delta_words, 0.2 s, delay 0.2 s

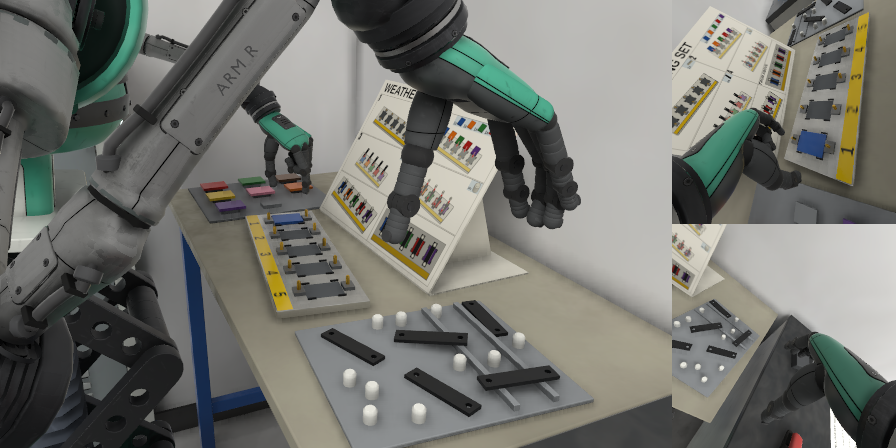R 96 148 410, 0 100 0, 91 0 41, 96, tips 15 -12 123, 21 106 124, 4 106 125, -13 107 122, -28 104 102. L -90 334 1102, 3 100 4, -84 0 54, 42, tips 15 -7 124, 15 -86 125, 6 -43 74, -10 -40 66, -22 -39 60. Base. Camera 413, 0 35 94, 100 0 0

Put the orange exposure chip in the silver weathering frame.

R right 0 L left 1 away 23 ccw 18 close 1t500499500i500500500m500500500r500500500l500500500 B500500500
